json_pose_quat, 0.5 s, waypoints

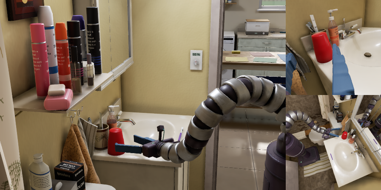R 736 -148 83, 79 -61 -8, -61 -79 0, 116. Camera 341 1406 800, 21 -93 -29, -98 -22 -2
{"arm": {"position": [0.736, -0.148, 0.083], "rotation": [0.216, 0.696, -0.237, 0.642], "gripper": 0.116}}

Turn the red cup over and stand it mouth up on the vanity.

{"arm": {"position": [0.814, -0.207, 0.061]}}
